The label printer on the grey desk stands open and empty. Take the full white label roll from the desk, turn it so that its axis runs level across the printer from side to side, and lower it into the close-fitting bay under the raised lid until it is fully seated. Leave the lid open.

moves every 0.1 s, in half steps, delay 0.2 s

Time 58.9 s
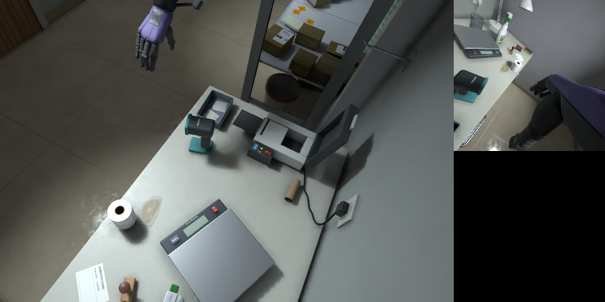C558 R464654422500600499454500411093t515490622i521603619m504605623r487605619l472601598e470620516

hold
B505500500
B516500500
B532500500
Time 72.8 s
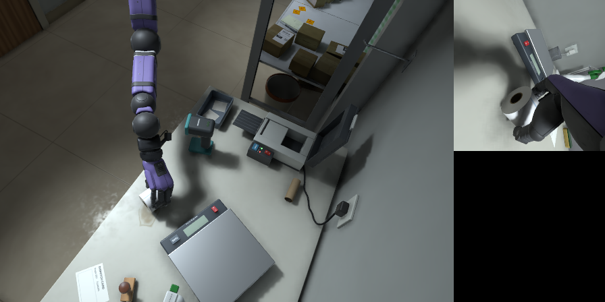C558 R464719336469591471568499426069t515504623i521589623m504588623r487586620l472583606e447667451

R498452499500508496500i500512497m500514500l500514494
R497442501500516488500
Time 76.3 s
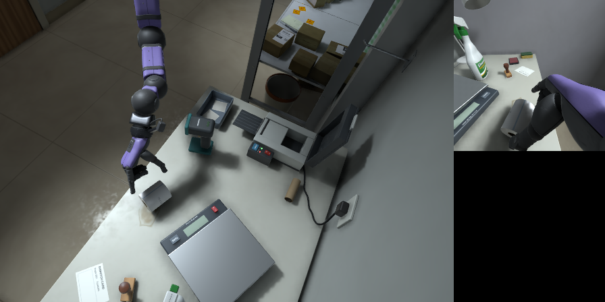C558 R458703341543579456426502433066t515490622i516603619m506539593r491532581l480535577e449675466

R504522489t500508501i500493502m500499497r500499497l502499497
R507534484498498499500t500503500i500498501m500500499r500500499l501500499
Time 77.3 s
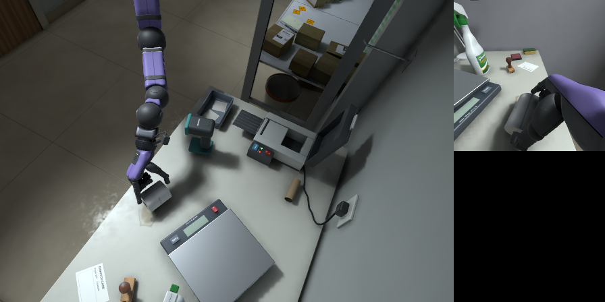C558 R462713336543579456427502432058t515495622i516599620m506536586r491532578l482532571e450673462

R500500500
hold
Rt500505500i500496501
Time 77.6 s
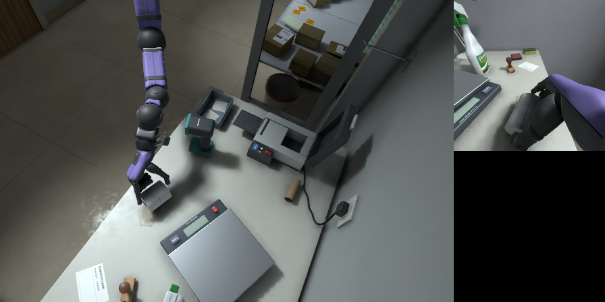C558 R462713336543579456427502432056t515496622i516599620m506536586r491532578l482532571e450673462

Rt500506500
Rt500506500
Rt500505500i500497501
Rt500501500i499493499
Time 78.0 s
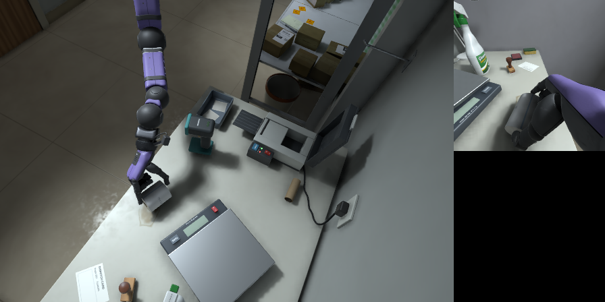C558 R462713336543578456427502432051t515500622i516596621m506536586r491532578l482532571e450673462

Ri499490496
Rt500510501i500487502m500499499r500499499l501500499
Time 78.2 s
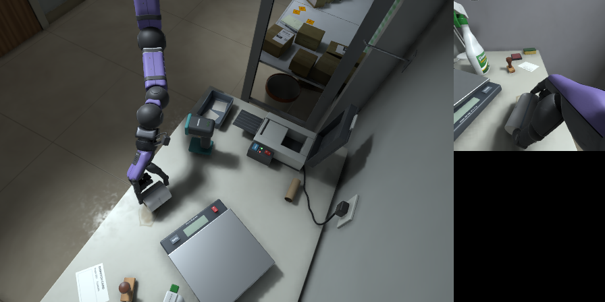C558 R462713336543579456427502432049t515501622i516595621m506536586r491532578l482532571e450673462

Rt500521500i501481503m500498496r500499496l501499496
Rt500530498i502475503l502499496
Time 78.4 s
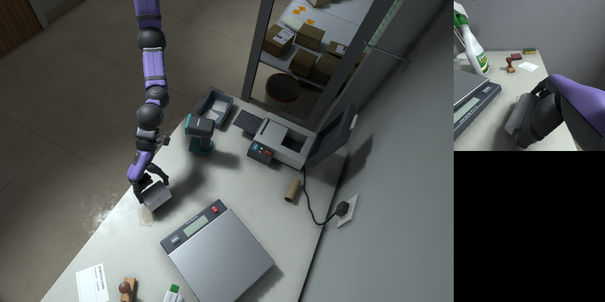C558 R462713336543579456427502432048t516500622i514591620m506536586r491532578l482532570e450673462

Ri502474501m500498496r500499496l502499496
Rm500498496r500499496l502500496
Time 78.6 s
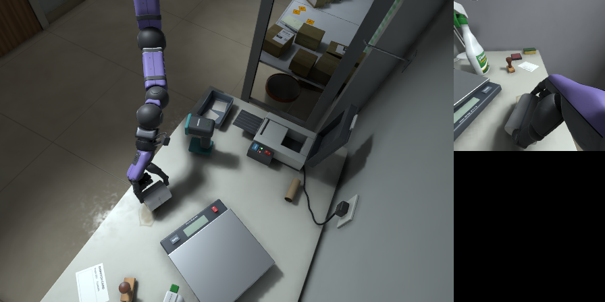C558 R462713336543578456427502432047t515501622i515591622m506535584r491531576l482532568e450673462

Rt501527498m500499496r500499496l501499496
Rm500499496r500499496l501499496
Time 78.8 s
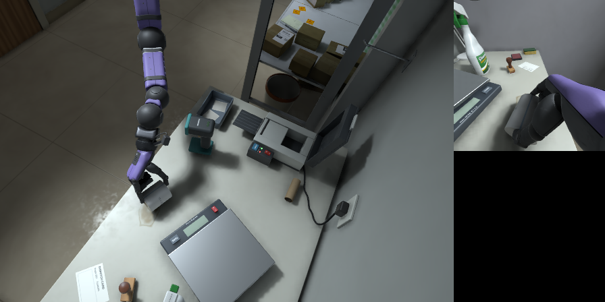C558 R462713336543578456427502432046t515501622i515591622m506534582r492530574l483531566e450673462

Rm500499496r500499496l501500496
R500494500m501499496r500499496l501500497
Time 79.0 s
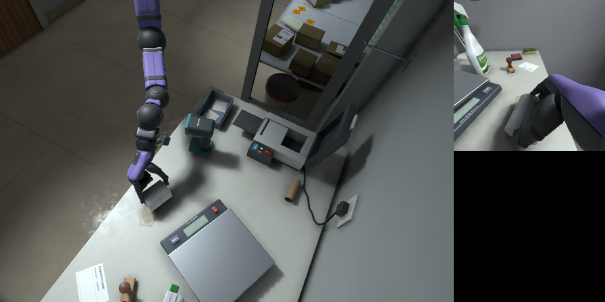C558 R462713336543578456427502432046t515501622i515590622m506533578r492530571l483530562e450673462

R500480500m501499496r500499496l501500497
R517462503499498502500t502527498m500499496r500500496l500500498
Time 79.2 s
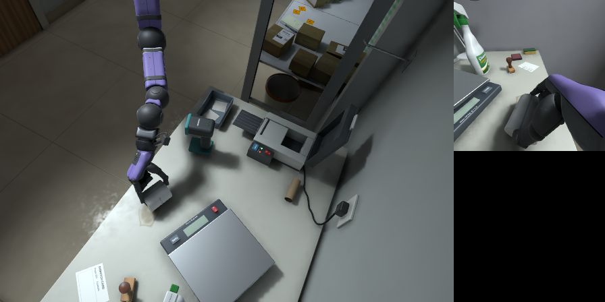C558 R462713336543579456427502432046t514501622i515590622m507532576r492529569l483530560e450673462

R544450508499496502500
R574452516500494500500i502475500m500500497r500500497l500501499
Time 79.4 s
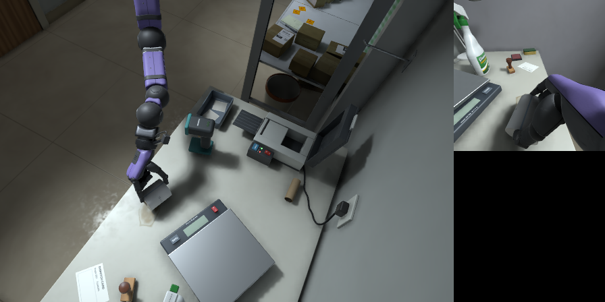C558 R462710337543579456427502432045t514501622i515591622m507532573r492529567l483530558e450673462

R593458523501492498500
R602464528501490498500
